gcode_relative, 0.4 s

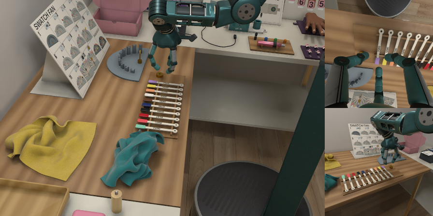R 427 135 90, 0 0 -100, -1 100 0, 41, tips 0 -36 153, 22 13 153, -22 13 153. Base. Camera -96 1171 766, 36 -72 -60, -87 -49 7

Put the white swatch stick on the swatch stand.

G91 G1 X-30.5 Y55.6 Z-3.7 A1.1 B-0.6 C20.4 S21.5
M100 (thumb) 0.0 5.6 -0.6
M100 (index) -3.8 -1.6 -1.6
M100 (middle) 4.5 -1.5 -1.6
